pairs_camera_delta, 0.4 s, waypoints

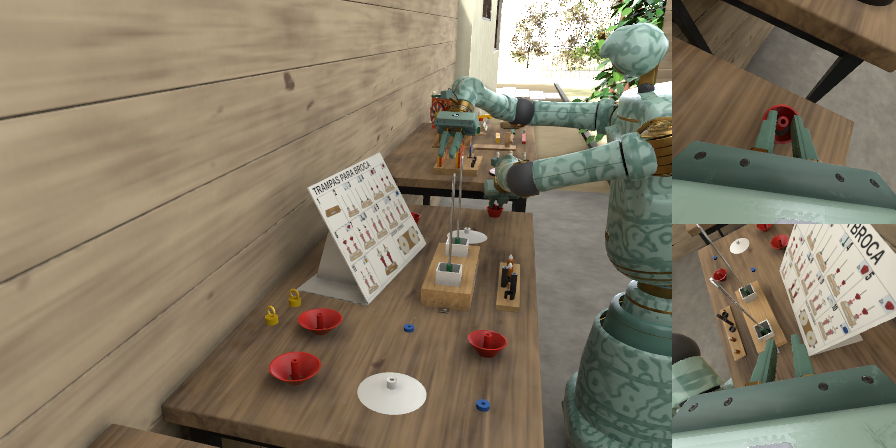R 304 -196 1516, -35 89 -30, -84 -15 52, 21. L 535 -67 1850, 5 47 88, 100 1 -6, 21. Base. Camera 1344, -2 -94 -33

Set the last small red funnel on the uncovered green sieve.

R: position x=+0 y=+0 z=+0 | L: position x=+0 y=+4 z=+2 rotation rx=+0.0 ry=-0.1 rz=+0.3 | base forward=+0 left=+0 turn_left=+0.0
